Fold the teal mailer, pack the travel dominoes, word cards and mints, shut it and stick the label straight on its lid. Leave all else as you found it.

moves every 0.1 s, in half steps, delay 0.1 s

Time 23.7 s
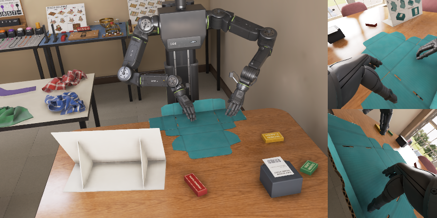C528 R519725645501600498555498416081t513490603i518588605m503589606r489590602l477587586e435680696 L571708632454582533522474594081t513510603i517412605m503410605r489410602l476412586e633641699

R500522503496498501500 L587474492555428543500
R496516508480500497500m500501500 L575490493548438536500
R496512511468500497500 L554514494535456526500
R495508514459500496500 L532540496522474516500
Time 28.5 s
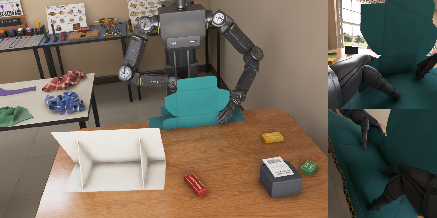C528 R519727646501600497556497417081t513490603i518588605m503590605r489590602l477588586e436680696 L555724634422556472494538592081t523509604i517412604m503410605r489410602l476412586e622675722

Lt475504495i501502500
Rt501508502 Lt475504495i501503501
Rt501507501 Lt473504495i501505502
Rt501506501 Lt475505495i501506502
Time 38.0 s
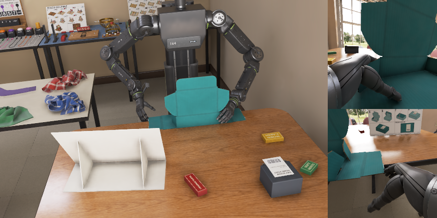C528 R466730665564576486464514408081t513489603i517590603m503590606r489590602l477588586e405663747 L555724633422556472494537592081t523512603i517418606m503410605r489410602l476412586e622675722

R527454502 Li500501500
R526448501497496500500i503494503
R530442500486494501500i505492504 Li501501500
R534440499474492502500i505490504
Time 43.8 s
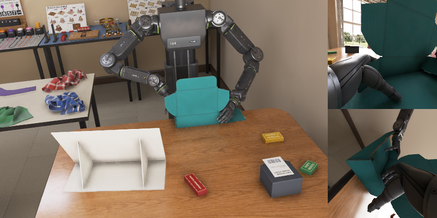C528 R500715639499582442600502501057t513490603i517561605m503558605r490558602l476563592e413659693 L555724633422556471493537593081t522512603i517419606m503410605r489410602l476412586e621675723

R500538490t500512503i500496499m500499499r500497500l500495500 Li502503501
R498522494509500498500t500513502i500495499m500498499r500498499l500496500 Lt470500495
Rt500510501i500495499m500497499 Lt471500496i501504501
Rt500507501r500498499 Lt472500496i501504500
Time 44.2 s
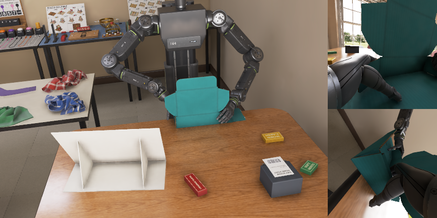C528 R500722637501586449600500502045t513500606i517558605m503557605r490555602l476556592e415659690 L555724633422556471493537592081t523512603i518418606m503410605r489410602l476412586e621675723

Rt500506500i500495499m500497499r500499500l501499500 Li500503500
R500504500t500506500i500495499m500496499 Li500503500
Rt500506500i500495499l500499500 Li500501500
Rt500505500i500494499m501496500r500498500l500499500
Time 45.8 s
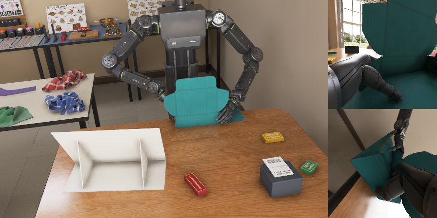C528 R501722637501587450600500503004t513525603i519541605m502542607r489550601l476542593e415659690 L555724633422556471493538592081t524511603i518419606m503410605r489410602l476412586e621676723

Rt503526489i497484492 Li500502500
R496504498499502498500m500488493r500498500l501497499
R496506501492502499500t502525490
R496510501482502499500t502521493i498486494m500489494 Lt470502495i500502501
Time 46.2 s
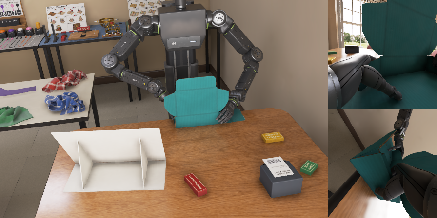C528 R500722637501586450600500503004t514525603i518541605m504542607r490548601l476542593e415659690 L555724633422556471493538592081t524511603i517420606m503410605r489410602l476412586e621676723

R495514504472502499500t502517494i498488494m500490494
R495518504469502499500t502515495i499489495m501491495l502496499 Lt471502495
R495520504466502498500t502514496i498491497l503497499
R495524504466500498500t502513497 Lt472503495
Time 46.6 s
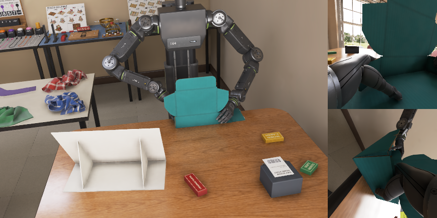C528 R501723638501579438600500502004t512524603i517540605m504541607r490548601l475542593e415663695 L555724633422556471493538592081t524511603i517418606m503410605r489410602l476412586e621676723

R494522502473502498500t504512497i501492497m502492496
hold
R496516501493502500500t502512497i499489495m502492496l501497499
Lt473503495
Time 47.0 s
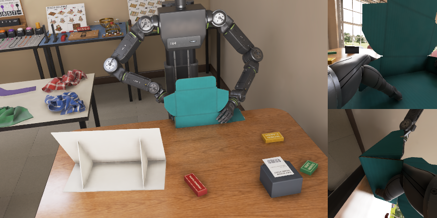C528 R501723638502570429600500502005t512524603i518541605m505541607r490548601l476542593e416668701 L555724633422556471493538592081t524511603i517418606m503410605r489410602l476412586e621676723

Lt474504496i500503500
Rt502512497i495491496 Li500502500
R493518500 Lt475504496i500502500
R494520502494502499500t502511497 Lt476505496i500503501
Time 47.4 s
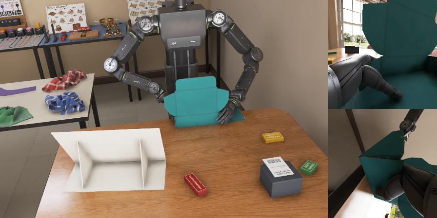C528 R501723638502570429600500503004t512523604i522540605m504541607r490548601l476541593e416668701 L555724633422556471493538592081t525511603i517420606m503410605r489410602l476412586e621676723

R494522502493502500500
hold
Li500502500
R493522500 Li500501500
Lt475506495i500501500
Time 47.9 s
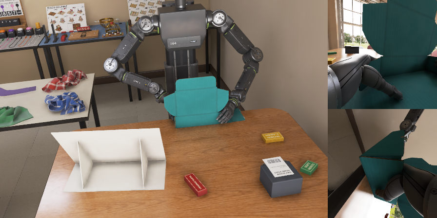C528 R501723638502570429600500503005t512523604i522539605m504541606r490548601l476541593e416668701 L555724633422556471493538592081t526511603i517420606m503410605r489410602l476412586e621676723

Lt475507495i500502501
hold
Lt475508494
Rt502510497i495492496l501498499 Lt475508494i500501500
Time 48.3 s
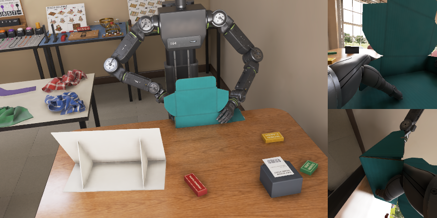C528 R501724638502570429600500503005t511523603i522539605m504541606r490548601l476541593e416668701 L555724633422556471493539592081t525511603i517418606m503410605r489410602l476412586e621676723

Rt501505499i497496498m500497498l501499500
R493520500t500499500i501500500m500501500l500501500 Li501500499
R494518499i502500500r500501500l500501500
R496516501t501498500i501501500m500501500r500502500l500502500 Lt475508495i501499500
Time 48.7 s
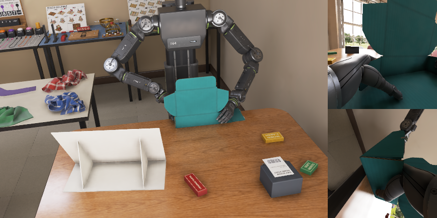C528 R501724638501571429600500502007t511522603i522541605m504542607r490548601l475542593e416668701 L555724633422556470493539592081t525510603i517419606m503410605r489410602l476412586e621676723

R496512501t501497500i500501500m500501499r500503500l500502500 Li500497500
R496508501t501496500i500504500m500505499r500505500l501504500 Li500494499
R496490498t501490501i499516500m501518500r500510501l501515499 Li500494499
R497466500t501484501i497523499m500520499r500515501l501520499
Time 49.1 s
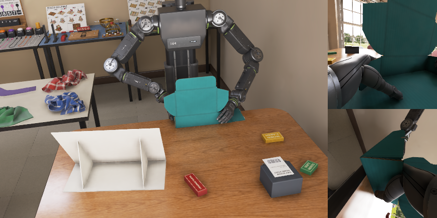C528 R500724638500571430600501502014t512519603i522545606m504546606r490552601l475546593e416668701 L555724633422556471493538592081t526511603i518414605m503410605r489410602l476412586e621676723

R497440500t501478500i496521499m500519499r500518501l501521499 Lt474507495
R498420501t501480499i497519499m499515499r500515501l500520499 Lt473507495
R504420502499502496500t500485499i498517501m499517500r500517500l500515498
R510428503506508495500t500491499i499518501m499518500r500519500l501513496 Lt473506495i500498499
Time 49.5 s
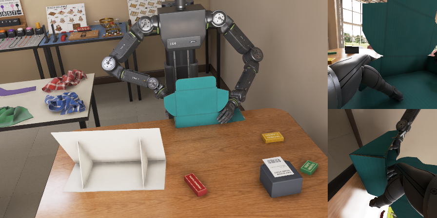C528 R500715638501569427600500502062t513495604i519571605m504570606r489572603l476573592e413666702 L555724633422556471493538592081t526512603i518412605m503410605r489410602l476412586e621676723

R520448503517520489500i499515499m500517500r500514499l501512494
R530468503528534487500r500509499 Lt472506494
R541486504537544482500e546540485 Li500497499
R544496505543550480500l499505497 Lt472506494
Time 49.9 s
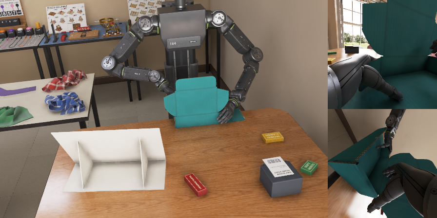C528 R502707638497575434599495490081t513489603i518589604m504589606r489589602l477584588e413665700 L555724633422556471493538592081t525512603i517413605m503410605r489410602l476412586e621675723

R546502505546552478500 Li500496498
R546504505549554478500
R546506505549554478500
R545506503547554479500 Li501498499
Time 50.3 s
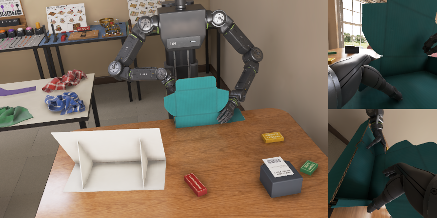C528 R509708640491590457591490461081t513489603i518589604m504589606r489590602l477585587e423672697 L555724633422556471493538592081t525512603i517411604m503410605r489410602l476412586e621676723

R545506503546554478500
R542506503546552478500 Li501497499
R538514504543548480500 Lt473507494
R534526505535542483500 Lt474507494
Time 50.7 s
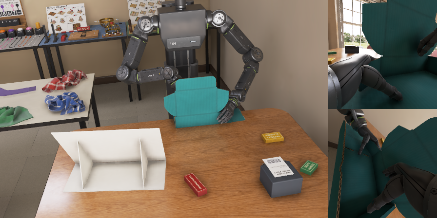C528 R516709641494599484575493434081t513489603i518589604m504589606r489590602l477585587e434679696 L555724633422556471493538592081t525512603i518411604m503410605r489410602l476412586e621676723

R525542503526530488500 L500512500502502496500
R517558502517520492500 L496506498515504496500t475507494i500501500
R508570501 L496494495536506501500
R504578502 L498482491556506505500t476507494i500502500
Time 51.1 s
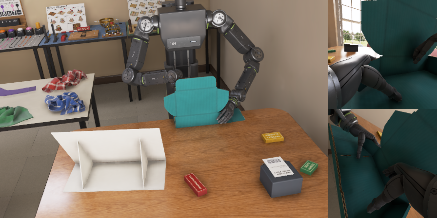C528 R521717641500600500562500421081t513489603i518589604m504589606r489590602l477585587e442684698 L554724633422558477494530595081t518513602i518410604m503410605r489410602l476412586e623673720

R501572502500502500500 L511474492570504512500t484506495
R500562503 L526468491575500519500t495503498
R497544502 L546472495568492514500t507495504i500500501
R497526502 L562478496556486495500t509492505
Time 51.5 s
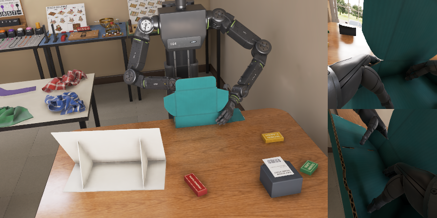C528 R521726641500600499561499421081t513489603i518589604m504589605r489590602l477585587e443686700 L554720632417555498496497600081t503519598i518411604m503410605r489410602l476412586e628660708

Rm499501500 L567490502538484471500
Rm499500501 L562500508518486448500t505496502e525466516
Rt500501500 L545504526504492442500
L524500547494500449500
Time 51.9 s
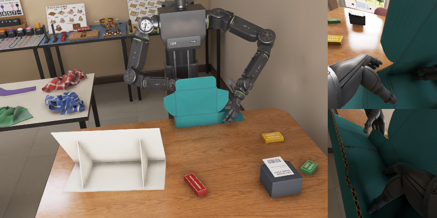C528 R521727641501600498561497421081t513488603i518589604m503590604r489590602l477585587e443686701 L563719633426567504486479597081t512511603i518411604m503410605r489410602l476412586e632644700

Rm500500502 L494496562488510461500
L466494568484518469500
Rt500503501m500500503 L441494558482520473500
L422494537481518475500
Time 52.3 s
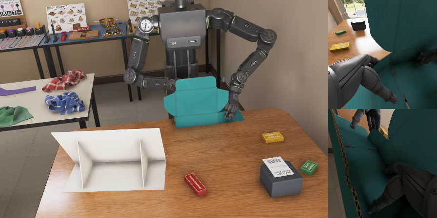C528 R521727641501600497561497421081t512488602i517589604m503590604r489590602l477585587e443686701 L563719642442582502487489598081t513511603i518411604m503410605r489410602l476412586e636647708

Rt501503501 L417496513483514478500
Rt501503501 L422496494488510484500e463534461
Rm500500502 L437498480492504489500e463524458
Rt501503501 L451498472
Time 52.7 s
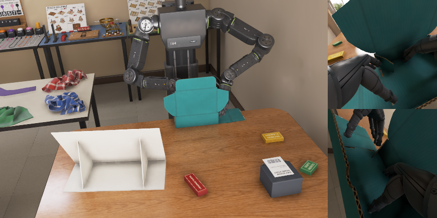C528 R521727641502600497561496421081t512489603i517589604m503590605r489590602l477586587e443686702 L551719644453588498493499600081t513511603i517412604m503410605r489410602l476412586e631653704

L467500473i502499500
hold
Rt501504501 L516500501i500499500
L562498526501502502500
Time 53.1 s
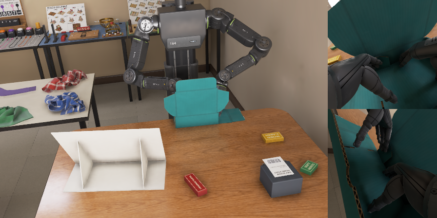C528 R521727641502600497561496421081t512489603i517589604m503590605r489590602l477586587e443686702 L547718641454589497493500600081t513511603i518411604m503412605r489410602l476412586e628655701

L606496540
Rt501505501 L633496540504500505500
L637496539504500505500
Rm499499501 L629496540505500504500
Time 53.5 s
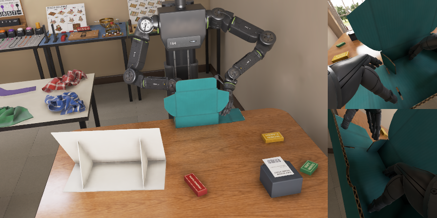C528 R521727642502600497561497421081t513490603i517589604m503590605r489590602l477586587e443686702 L562718647453588497493499600081t513511603i518411604m503410605r489410602l476412586e635649709

Rt501504500 L594500551
L546502568499500498500
L490506566496500495500e511498537
L443504541
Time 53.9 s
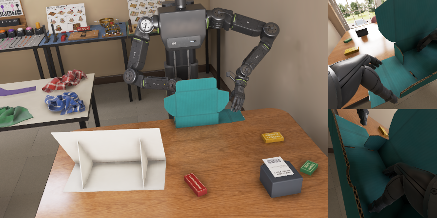C528 R521727642501600497561497421081t512490602i517589604m503591605r489590602l477587586e443686702 L576718655452588498493499600081t513511603i518411604m503410605r489410602l476412586e643641722

Rm500498502 L424504503
L431504465
Rm500497502 L446504438
L457502424
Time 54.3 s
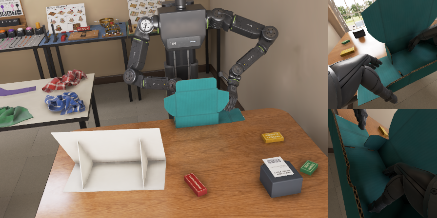C528 R521727642501600497561497421081t513490602i517589604m503591605r489590602l477587586e443686701 L566718656454589497493500600081t513511603i518411604m503410605r489410602l476412586e641645720

Rt501503501 L455500424
Rm500497502 L439500433
L425500454t501498501e456530438
Rm500497502 L417500477e456532448
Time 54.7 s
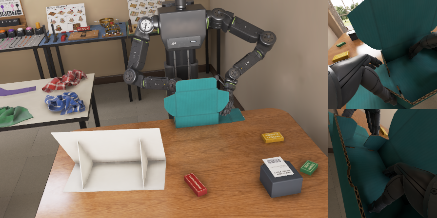C528 R521727641501600497561497421081t513489602i517589604m503590605r489590602l477587586e443686701 L559718645454589497494500600081t511512602i518411604m503410605r489410602l476412586e636650710

L423500501
L435500520t504496501
Rt502505501 L453498524t505498501
L473500518
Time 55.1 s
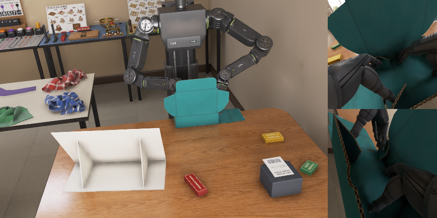C528 R521727641501600497561497421081t513489602i517589604m503590605r489590602l477587586e443686702 L547718646454589497493500600081t511508604i517411604m503410605r489410602l476412586e629654703

Rt501504501 L515498503t503502500
L572500488501498502500
Rt501504501 L623500487505492506500t501503499
L654500498507486510500e568432569
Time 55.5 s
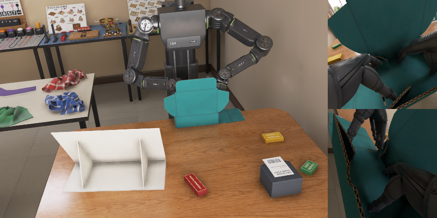C528 R521727641502600497561497421081t513490602i517589604m504590605r489590602l477587586e443686701 L551718646454589497493500600081t515509604i518411604m503410605r489410602l476412586e630655705

L657502521509478516500t498502499e564434584
L644506547509472518500e557442598
L622512575507464520500t498500500e545456609
L599516601506458521500
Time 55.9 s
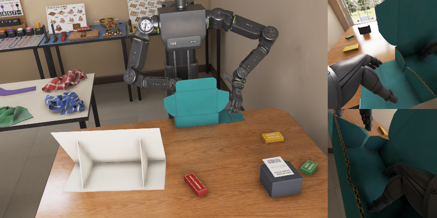C528 R521727641501600497561497421081t513490603i517589604m504590605r489590602l477587586e443686701 L574718649447585495481494598081t513511603i518411604m503410605r489410602l476412586e640645717

L581518617506454521500
Rt501504501 L571518627504452522500
L556514606502460519500
L533508570
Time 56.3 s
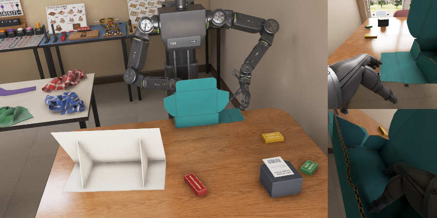C528 R521727641501600497561497421081t513490603i517589604m503590605r489590602l477587586e443686701 L588721667441579483459488590081t513510603i518411604m503410605r489410602l476412586e646639734

hold
Rm500496502
hold
hold
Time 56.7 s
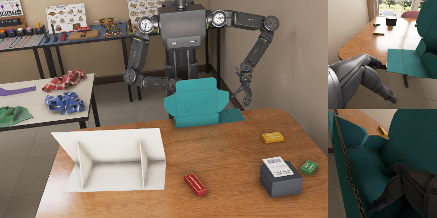C528 R521727641501600497561497421081t513490603i517589604m503590605r489590602l477587586e443686701 L591721673439576478452487587081t513510603i518411604m503410605r489410602l476412586e647635739

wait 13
Rm500495502
hold
hold
L496516498
L492536499500498500500
L486550498
L480554497
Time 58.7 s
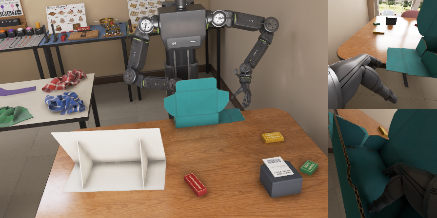C528 R521727641501600497561497421081t513490603i517589604m503590605r489590602l477587586e443686701 L590724673439576478452487587081t513510603i518411604m503410605r489410602l476412586e646637739

L468540497
L455520497
L454496495
L461474495
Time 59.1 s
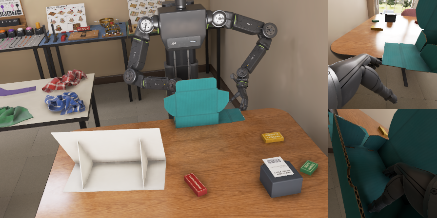C528 R521727641501600497561497421081t513490603i517589604m503590605r489590602l477587586e443686701 L585730673439576478452487586081t513510603i517409603m503410605r489410602l476412586e644645738

L471458495
L475448497500502500500i502504502
L474442495492510496500i503507503
L472438493483518491500i504508503
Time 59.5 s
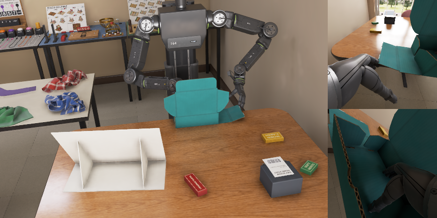C528 R521727641501600497561497421081t512490603i517589604m503590605r489590602l477587586e443686701 L582724673440576477450487586081t513511603i514405602m503410605r489410602l476412586e645643737

L472440489475530484500i504509504
Rm501496502 L474444485473540475500i505508503
L475450481475550471500i505507503
L480454477477556467500i505505502
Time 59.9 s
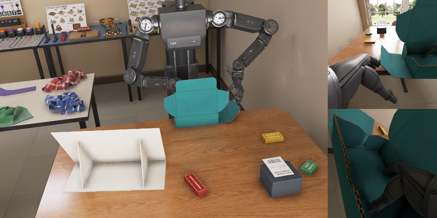C528 R521727641501600497561497421081t513490603i517589604m503590605r489590602l477587586e443686701 L579714672444579476463502593081t513511603i517413605m503410605r489410602l476412586e646640738

L482460476479558466500i504502501
L485464477481556462500i502500500
L485470474483556461500i501498499
L484472472481554459500i501497499
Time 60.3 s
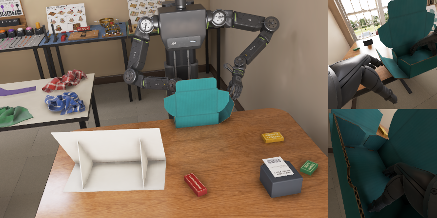C528 R521727641501600497561497421081t513490603i517589604m503590605r489590602l477587586e443686701 L576708669453587482494517598081t513511603i520417606m503410605r489410602l476412586e647636737

L484476472483554458500i500495498
L483476471483554458500i500493498
L484478472483554458500i500492497e499490466
L483478471483554458500i500492497
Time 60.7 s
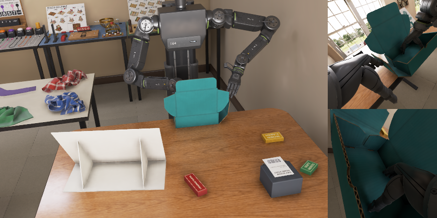C528 R521727641501600497561497421081t513490603i517589604m503590605r489590602l477587586e443686701 L574705665469594485527524593081t513510603i519415606m503410605r489410602l476412586e647635734

L483480471480554457500i500493497
L481484469477554460500
L479486469475554461500i500493497
L477488467474554462500
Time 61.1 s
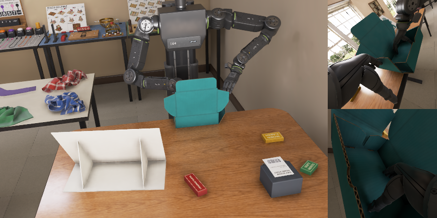C528 R521727641501600497561497421081t513490603i517589604m503590605r489590602l477587586e443686701 L572702660487597479561524575081t513510603i518412605m503410605r489410602l476412586e646633727

Rm500495502 L478488464474554462500
L478490464474554462500
L479490469476550465500
L482492473479542469500
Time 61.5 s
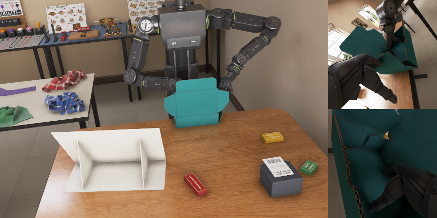C528 R521727641501600497561497421081t513490603i517589604m503590605r489590602l477587586e443686701 L569700655498595469582520554081t513510603i518411604m503410605r489410602l476412586e645633721

L488496481485530477500i500495498
L493498488
L497500492496508495500
L498500497
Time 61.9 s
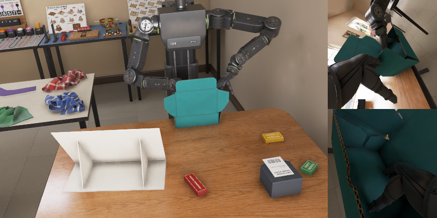C528 R521727641501600497561497421081t513490603i517589604m503590605r489590602l477587586e443686701 L568699652503592461592513538081t513510603i518408603m503410605r489410602l476412586e644631715

Li500499499
hold
Li500501500
hold
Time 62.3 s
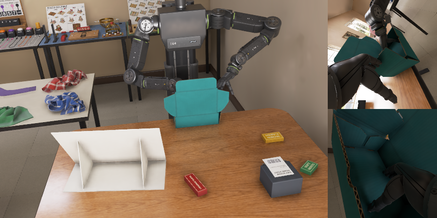C528 R521727641501600497561497421081t513490603i517589604m503590605r489590602l477587586e443686701 L568699652503592461592513537081t513510603i517410604m503410605r489410602l476412586e643631715

Rt500504500
hold
L491502494495504494500t500496501i501504500m500506500r500505500l500503502
L472506486488514481500i501505500
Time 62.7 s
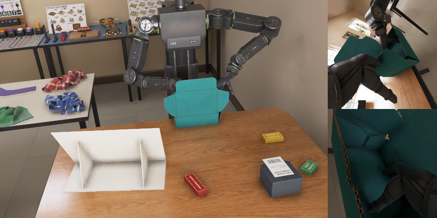C528 R521727641501600497561497421081t513490602i517589604m503590605r489590602l477587586e443686701 L568699652503592461592513537081t513510603i517413605m503410605r489410602l476412586e643631715

L455510477480522470500t500495501m500506500r500505500l500503502
L444518470475528464500t500494500i500500499m500506500r500505500l500504502e466524428
L446526468471528465500t500494500i500503499m500506500r500505500e462532433
L451536469468526471500t500495500i500505500m500506500r500505500l500503502e463536445
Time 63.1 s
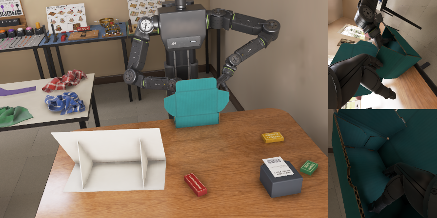C528 R521727641501600497561497421081t513490602i517589604m503590605r489590602l477587586e443686701 L561701648512585448597501524069t513502604i517421606m503420605r490418602l476418589e639635706

L461546472471522479500t500495500i500504500m500505500r500505500e467546463
L473554475480516487500t500495500i501505500m500505500r500505500l501503501e472546476
L485560477491512494500t500495500i501504500m500505500r500505500l500505502e477538483
L494560479503506500500t500495500i501504500m500505500r500505500l500506502e481528485
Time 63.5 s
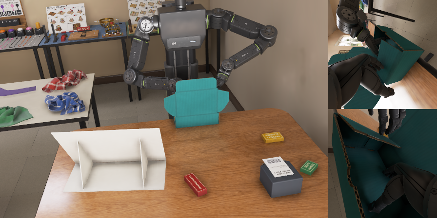C528 R521727641501600497561497421081t513490602i517589604m503590605r489590602l477587586e443686701 L555708643513576437599495514056t513496604i517430605m503426605r490424602l477423591e634642701

L499558483512502506500t500495500i501505500m500505500r500505500l500505501e483514481
L502556486519500508500t500495500i500505500m500505500r500505500l500504500
Rm500494502 L503556488522500509500t500495500i500505500m500505500r500505500l500501499
L503556488523498507500t500495500i501500500m500505500r500505500l499499499
